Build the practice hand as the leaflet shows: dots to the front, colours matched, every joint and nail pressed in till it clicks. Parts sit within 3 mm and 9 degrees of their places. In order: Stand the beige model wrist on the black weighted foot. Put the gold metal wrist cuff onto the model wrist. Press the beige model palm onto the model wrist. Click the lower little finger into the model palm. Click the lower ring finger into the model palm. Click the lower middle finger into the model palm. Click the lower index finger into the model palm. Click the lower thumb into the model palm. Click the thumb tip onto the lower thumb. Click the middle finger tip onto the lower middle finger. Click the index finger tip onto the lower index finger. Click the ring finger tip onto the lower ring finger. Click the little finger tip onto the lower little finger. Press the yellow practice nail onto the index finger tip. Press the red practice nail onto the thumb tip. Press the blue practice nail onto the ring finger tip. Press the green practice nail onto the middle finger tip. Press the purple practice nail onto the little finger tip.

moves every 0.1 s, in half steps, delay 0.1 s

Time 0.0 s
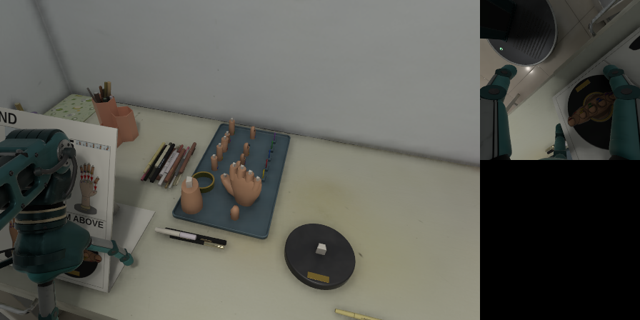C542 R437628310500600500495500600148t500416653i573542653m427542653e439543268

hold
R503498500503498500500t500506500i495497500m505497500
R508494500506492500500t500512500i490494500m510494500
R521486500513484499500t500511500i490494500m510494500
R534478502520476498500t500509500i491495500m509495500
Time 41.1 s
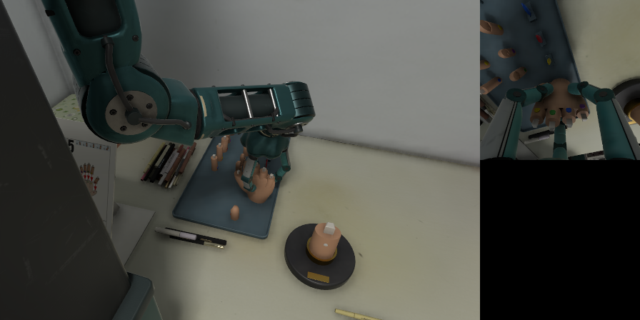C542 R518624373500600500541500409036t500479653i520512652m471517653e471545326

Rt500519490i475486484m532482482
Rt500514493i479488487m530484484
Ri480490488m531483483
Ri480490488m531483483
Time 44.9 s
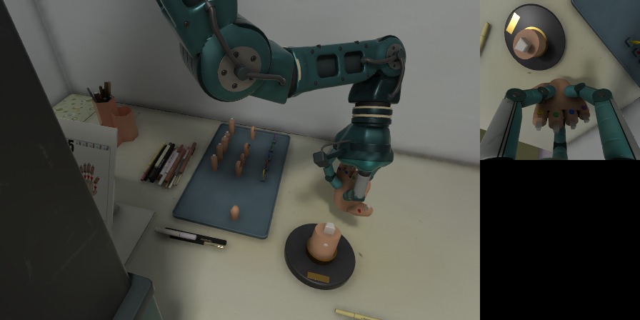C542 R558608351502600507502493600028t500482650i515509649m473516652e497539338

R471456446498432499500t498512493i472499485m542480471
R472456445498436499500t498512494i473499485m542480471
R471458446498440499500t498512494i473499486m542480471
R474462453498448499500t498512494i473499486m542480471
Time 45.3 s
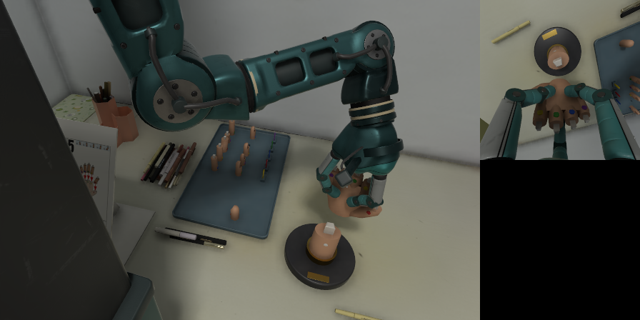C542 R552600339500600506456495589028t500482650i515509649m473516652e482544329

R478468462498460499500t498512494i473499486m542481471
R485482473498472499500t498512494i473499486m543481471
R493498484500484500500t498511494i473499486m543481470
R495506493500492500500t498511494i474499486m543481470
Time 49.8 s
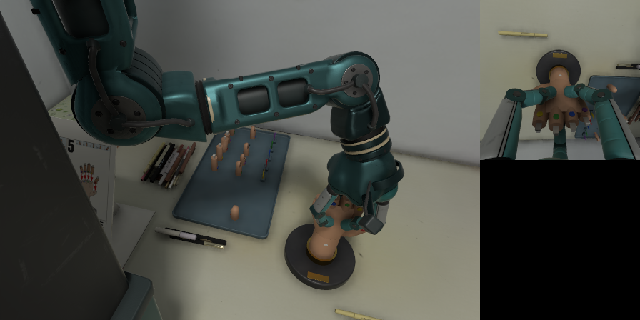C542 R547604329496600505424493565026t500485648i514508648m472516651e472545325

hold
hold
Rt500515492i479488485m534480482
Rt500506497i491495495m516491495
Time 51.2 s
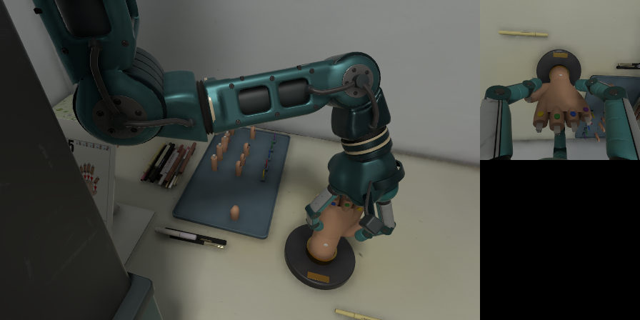C542 R547604329496600505424493565069t500457652i533519652m459523652e472545325

Rm503498500
Rm504498500
hold
R502494501
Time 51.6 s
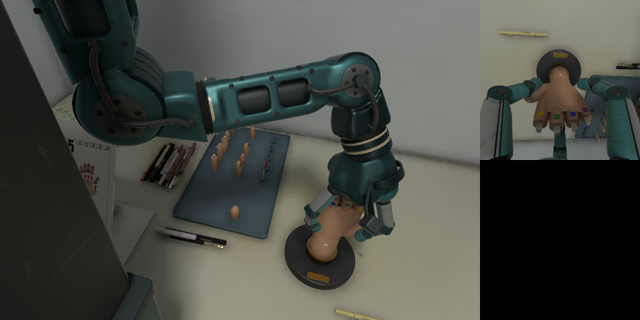C542 R547604329496600505424493565068t500458653i535520652m463522652e472545325

R502486501497500501500
R502470501
R501454503
R501446503
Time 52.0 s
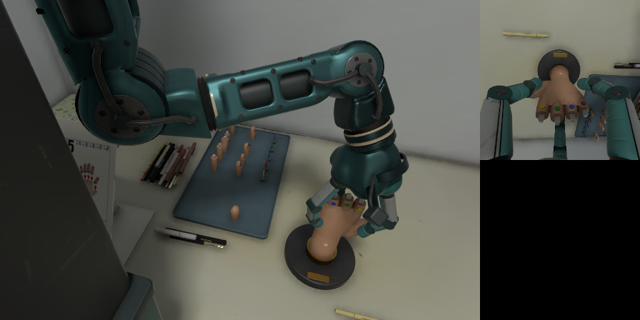C542 R548600329495600504425494565067t500458653i536521652m464521652e472545325

R500444500
R500456500
R500470500
R500486500
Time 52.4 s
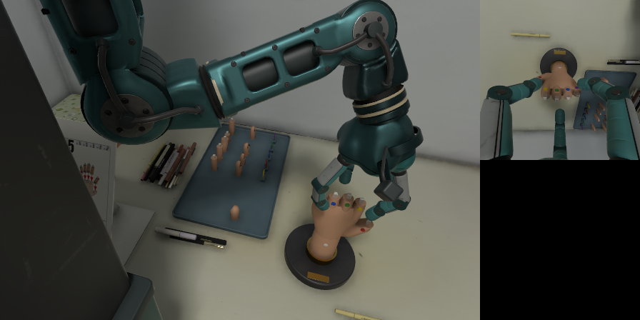C542 R548590329496600504424494565067t500458653i536521652m464521652e473545326

hold
hold
R496496507501494498500t500502500i499500500m501499500
R490488517501486498500t500507500i494497500m506496500
R482480531502474497500t500512500i490494500m510494500
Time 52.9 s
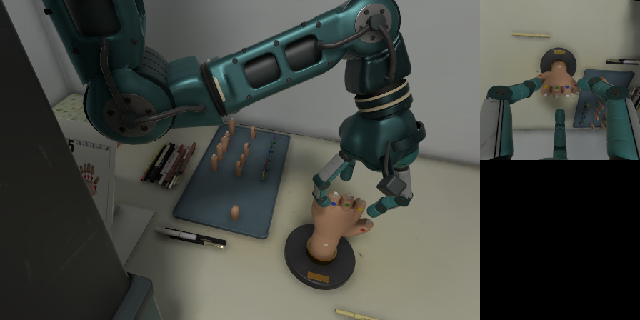C542 R547588330496600504424494564067t500458653i535520652m464521652e474545326

R477476549504464493500t500512500i490494500m510494500
R468482569505452491500t500512500i490494500m510494500
R459490585505442491500t500511500i490494500m510494500
R452502597506438490500t500505500i495497500m504497500
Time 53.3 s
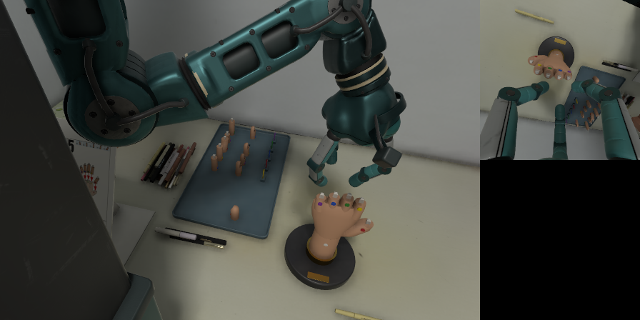C542 R543584340499600506410497543041t500472653i525514652m474515653e468545324

R448514604506436490500t500504500i496498500m505497500
R443526608504434489500t500504499i497498499m504498499
R442534610504434489500t500512495i487492494m514492493
R441540609504438489500t500502499i499499499m502499499
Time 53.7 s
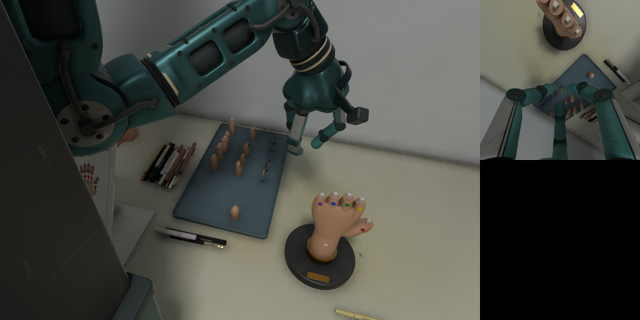C542 R532586361503600508400504499026t500480652i519511652m481511652e460545319

R439542608506440490500t500497501i502501501m498501501
R437546607504442489500
R438548605504442489500i503501502
R438552605502442488500
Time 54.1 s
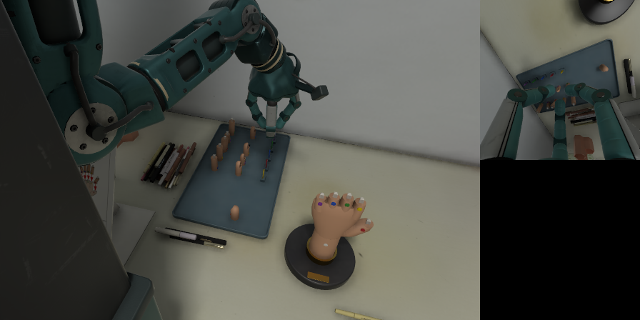C542 R520595383508599512411512457022t500481652i517510651m484509651e461545315

R437554602503444486500
R438558601503446486500
R441562595502450488500
R451560582501456489500
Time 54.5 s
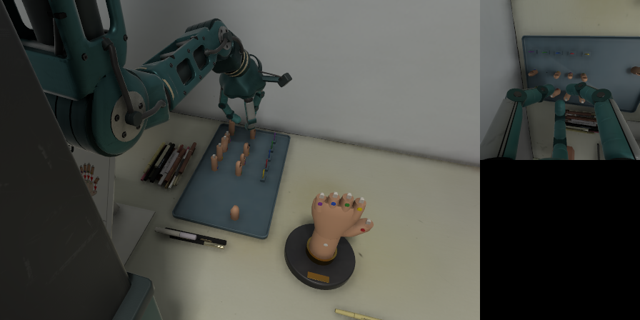C542 R507605404512598516436520425024t500480652i518510652m483510652e466545320

R461558565500464491500
R472556546501476494500
R480554530500484496500
R491542516501492498500
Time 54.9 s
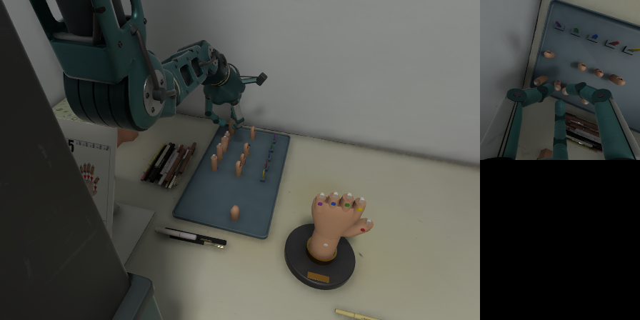C542 R499618418515597519459523412024t500480652i518510652m483510652e469545330

R496526507
R500514500
R500508500
hold
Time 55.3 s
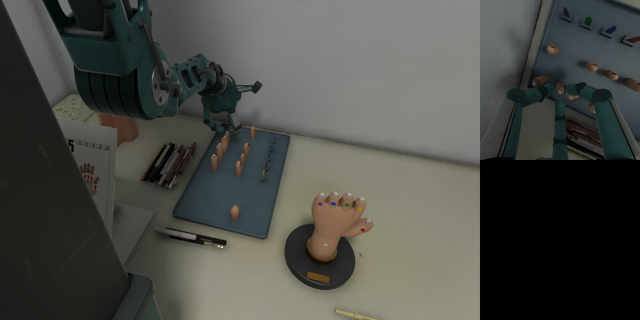C542 R497624420515597520463524410024t500480652i518510652m483510652e470545334

R500502500
hold
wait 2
R499506502
R498514503501504498500
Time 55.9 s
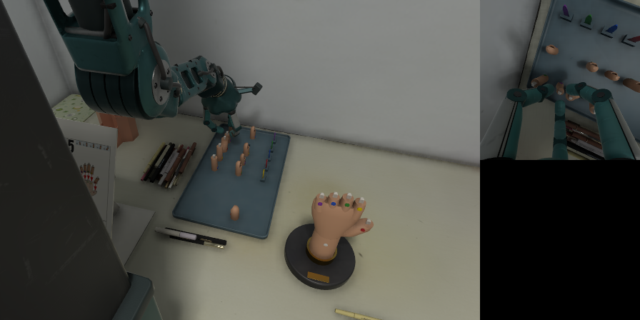C542 R497625420515597520462524411024t500480652i518510652m483510652e470545334

R497524505
R498530503502504501500
R498526503
R501518503
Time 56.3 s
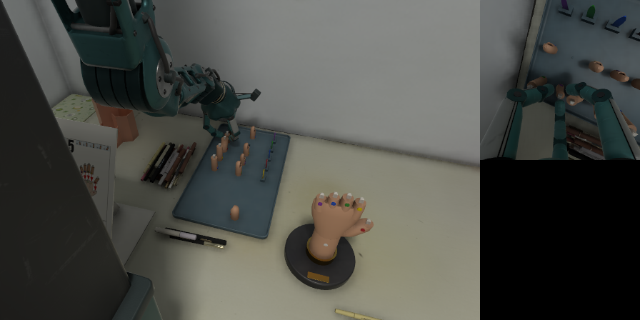C542 R497630421515597520460525412024t500480652i518510652m483510652e470544338

R499510502
hold
hold
hold
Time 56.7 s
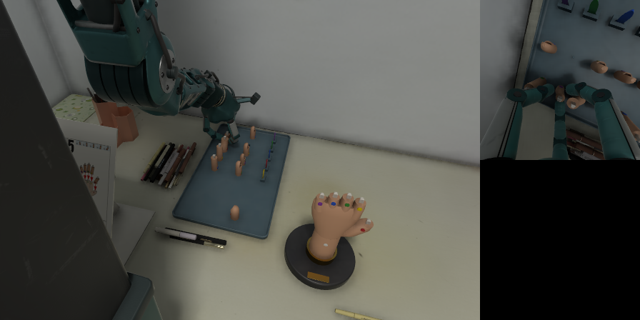C542 R497632421515597521460525412024t500480652i518510652m483510652e471544340

Rt500504500i496498500m503498500
hold
Rt500504500i496498500
Rt500504500i496498500m503498500
Rt500504500i496498500m503498500
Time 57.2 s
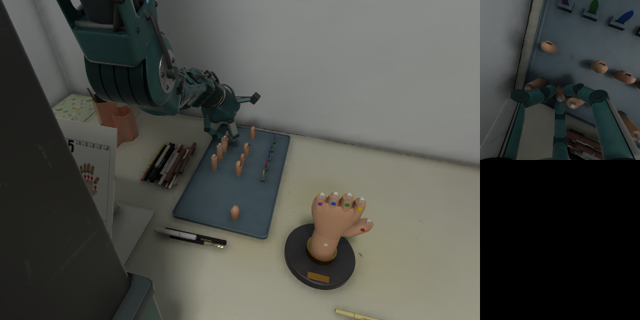C542 R497632421515597521460525412016t500484652i514508652m485508652e471544340

Rt500504500i496498500m503498500
Rt500501500i498499499m501500500
Rt500509495i488493492m511494493
Rt500517490i478487485m521488486
Rt500522486i472484479m527484480
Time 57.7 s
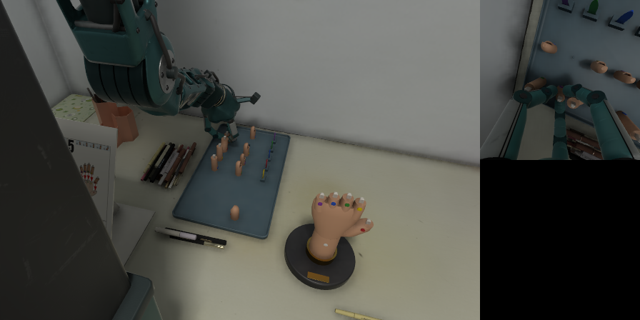C542 R497631421515597521460525412012t500487653i512507652m487507652e471544340

Ri473485480
hold
hold
hold
R500488500
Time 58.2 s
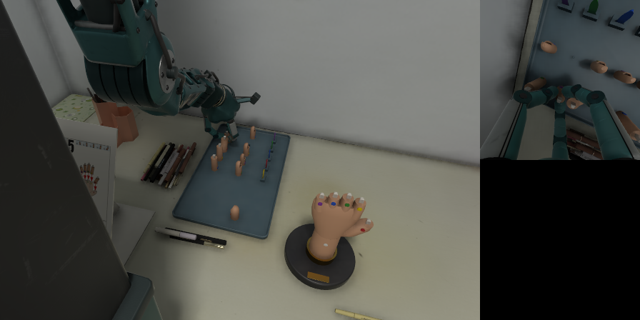C542 R497632421515597521460525412009t500488651i511506651m488507651e471544340

R503472499
R506450494500504500500
R510434487500508500500
R516430477499516502500
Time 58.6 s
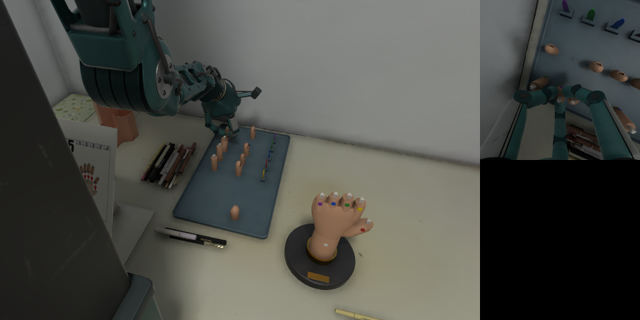C542 R498626421515597521459525412009t500488651i511506651m488507651e470545336

R523434463498522503500
R536436440497534505500
R547438421497544505500
R552442408497552505500
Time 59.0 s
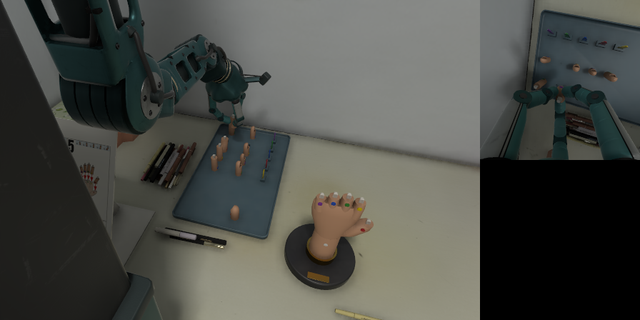C542 R502612413516597517445523420009t500488651i511506651m488507651e468545326

R555448400497556505500
R558454395496558502500
R557458392496558502500
R557460392497558501500
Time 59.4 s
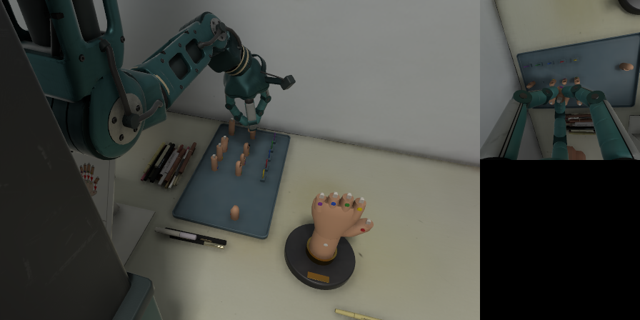C542 R513601393517598510418520446009t500488651i511506651m488507651e465545316

R555462391497558501500
R555464391497558498500
R553464387498558496500
R551464386498556495500
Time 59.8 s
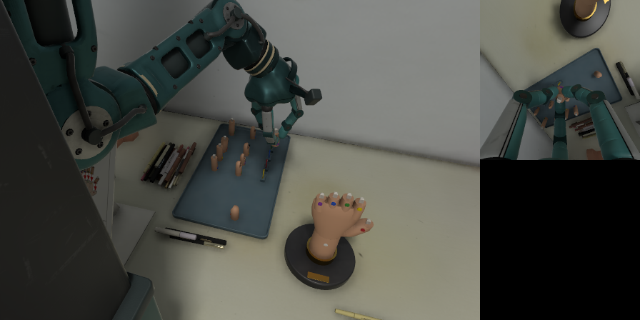C542 R524592370518598502403518483009t500488651i511506651m488507651e459544312

R548464387498556492500
R543466396498552492500
R535466405499544493500
R528470426499534493500
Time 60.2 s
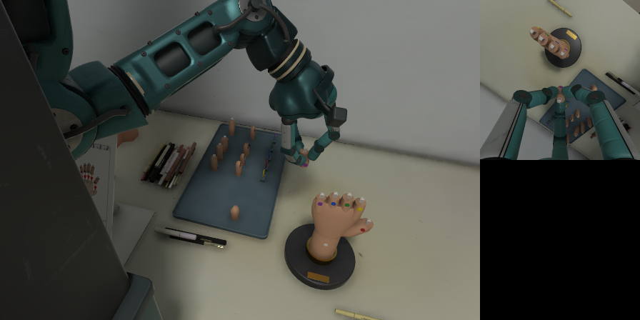C542 R534585347521598495404521520009t500488651i511506651m488507651e454544314

R520476445499526493500
R513492468498516495500
R508504482
R504510493498502499500
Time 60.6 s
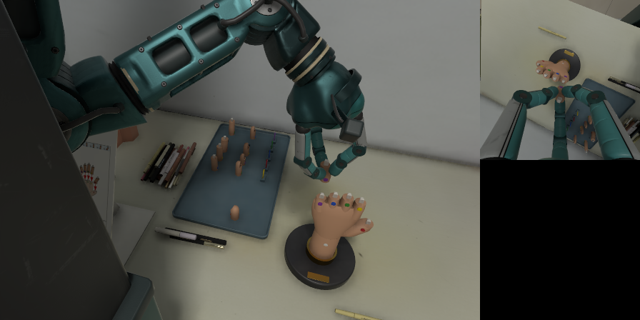C542 R538580335523597491411525538009t500488651i511506651m488507651e453544316

R501508498498502499500
hold
R500502500
hold
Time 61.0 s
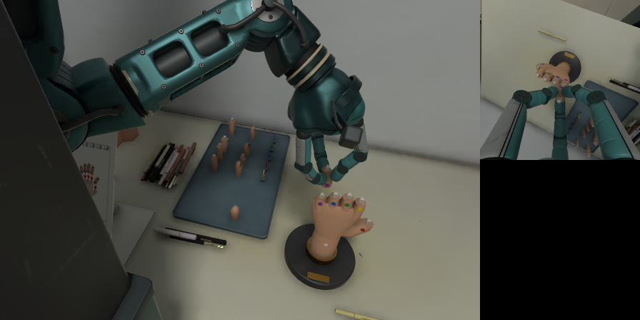C542 R539582334523597490412525539009t500488651i511506651m488507651e453544316

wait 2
R500504500500506500500
R497508501499512497500
R497510501499510497500
R498512499
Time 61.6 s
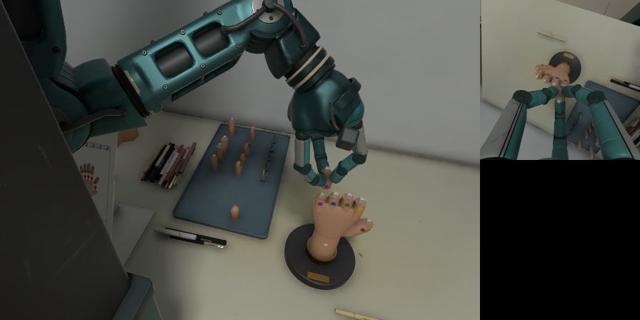C542 R538583334524596489414526543009t500488651i511506651m488507651e453544316

R500512500
R500510500
R500510500
R500512500
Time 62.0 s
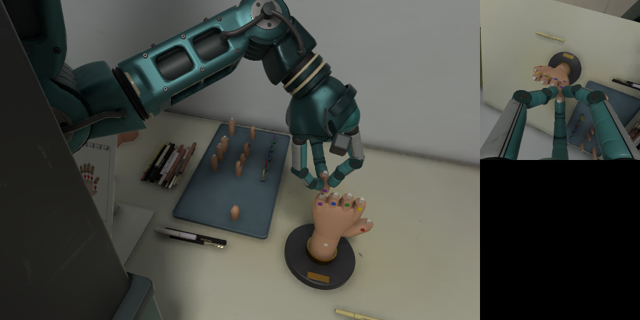C542 R538585334524596488415527545009t500488651i511506651m488507651e453544316

R500512500
R500510500
R500510500
R500512500
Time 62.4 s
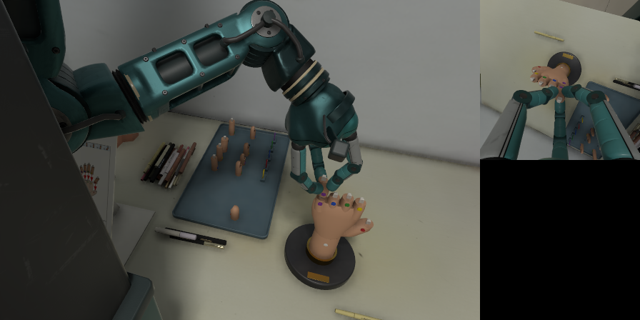C542 R538587334524596488415527544009t500488651i511506651m488507651e453544316

R500514500
R500518500
R500522500
R503518499
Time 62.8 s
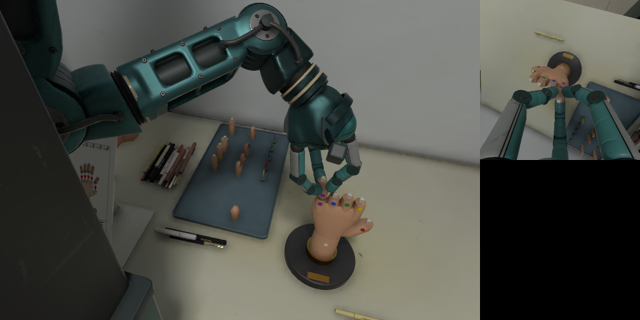C542 R538589334524596488415527545009t500488651i511506651m488507651e453544315

R500518500
R500520500
R501520498
hold
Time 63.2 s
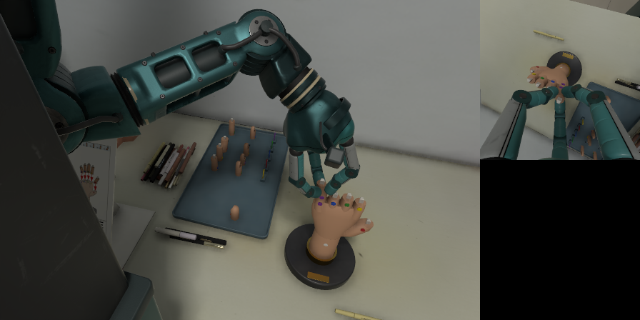C542 R538590334525596488415528544009t500488651i510506651m489507651e453544315

R504502500499500502500
R503502499
hold
hold
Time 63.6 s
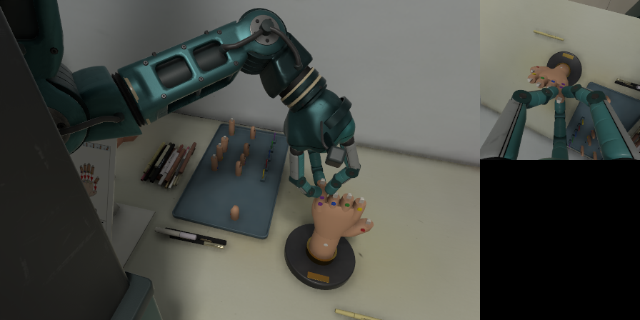C542 R538589334525596488415527544009t500488651i511506651m488507651e453544315

hold
hold
R502500501
hold
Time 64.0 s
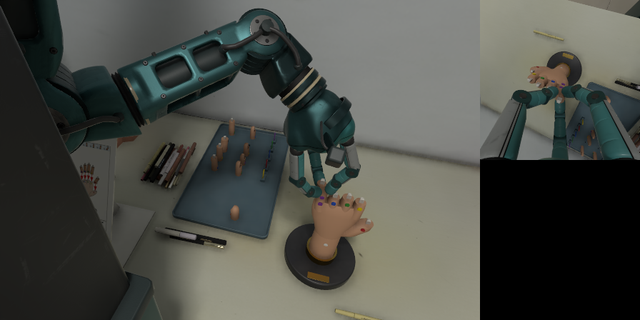C542 R538589334525596488415527544009t500488651i511506651m488507651e453544315

hold
hold
R500500500
hold
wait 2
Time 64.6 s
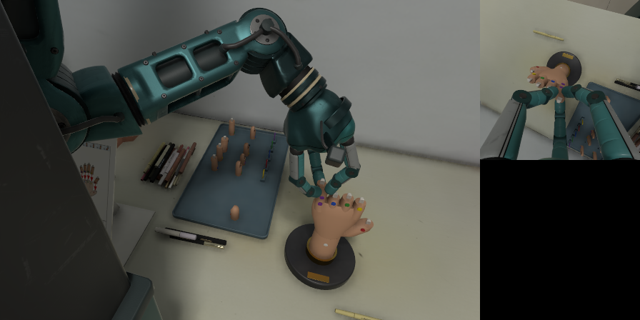C542 R538589334524596488415527544009t500488651i511506651m488507651e453544315

Rt500519489i476486482m524487483
Rt500509496i488493494m511494494
Rt500499500i500500501m500500501
Ri501500500m499500500
Rt500499499i501501499m499501499
Rt500499499i501501499m499501499
Rt500499499
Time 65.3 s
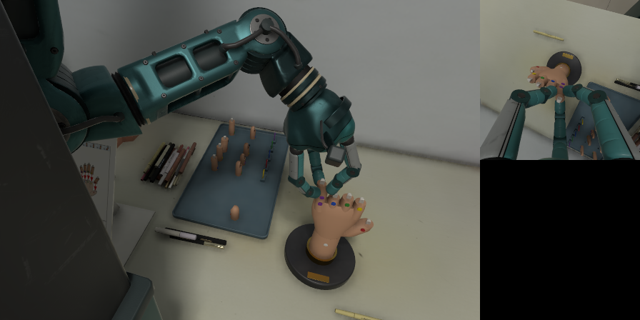C542 R538589334525596488415527544014t500485651i513507652m486508651e453544315

Rt500499500m499501500
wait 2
Rm501500500
R500492500
R498482499501500503500
R493470505501498503500
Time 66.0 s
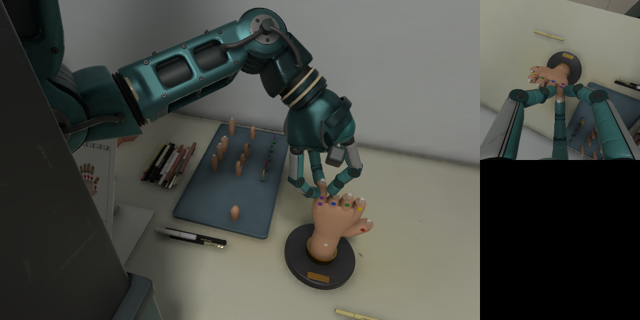C542 R538589334524596488415527544016t500484651i513508652m486508651e453544315

R485462514498494503500
R477466528497486505500t500499500i501501500
R473476540498478508500t500498501i502501501m499501501
R466492556496468511500
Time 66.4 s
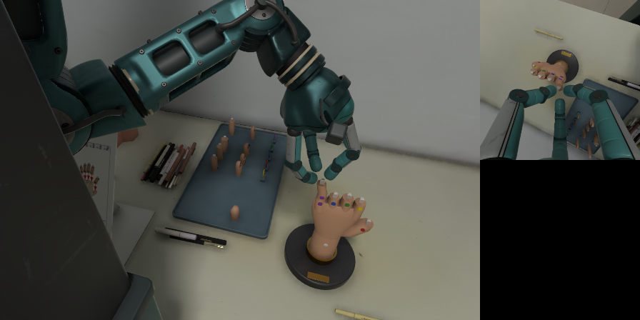C542 R535582337523597488412525540016t500484651i514508652m486508651e453544314

R457508572494460515500t500498501i502501501m498501501
R448524588495450518500
R442534598496442519500
R434542600498436520500t500499500
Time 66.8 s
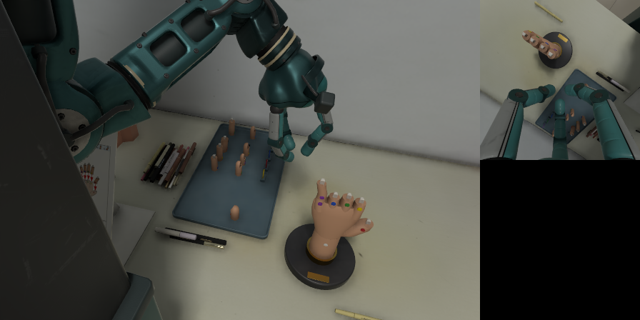C542 R527583351516598490402518513020t500482652i516509652m484509652e456544312

R429546597499434518500
R425552591503434515500
R423556587505434515500
R422562580506436513500
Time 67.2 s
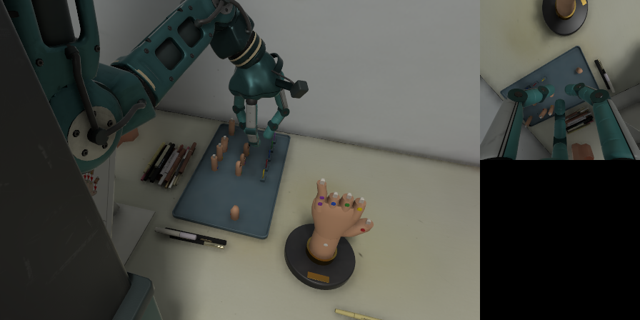C542 R512592371509599493406506467021t500481652i516509653m484509652e461544311

R422566577509436512500
R430568566510442510500
R443566555509452508500
R458564538507468504500
